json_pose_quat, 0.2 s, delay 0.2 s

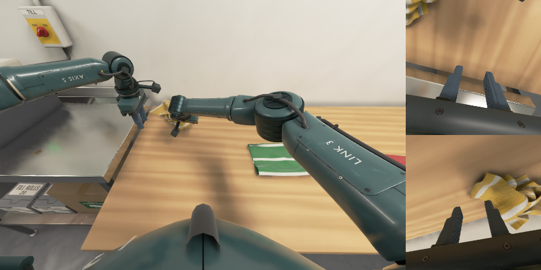R 653 69 869, 64 -6 -77, 16 99 5, 37. L 543 235 949, 9 0 -100, -100 1 -9, 35. Base. Head 0 43. Camera 112 0 1282, 73 0 -68, 0 -100 0
{"right": {"position": [0.653, 0.069, 0.869], "rotation": [0.341, 0.083, 0.937, -0.001], "gripper": 0.037}, "left": {"position": [0.543, 0.235, 0.949], "rotation": [0.032, -0.704, 0.709, -0.029], "gripper": 0.035}, "base": [0.000, 0.000, 0.000], "head": [0.001, 0.752]}

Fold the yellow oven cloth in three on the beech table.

{"right": {"position": [0.670, 0.069, 0.848], "rotation": [0.337, 0.081, 0.935, 0.074]}, "left": {"position": [0.543, 0.234, 0.949]}}
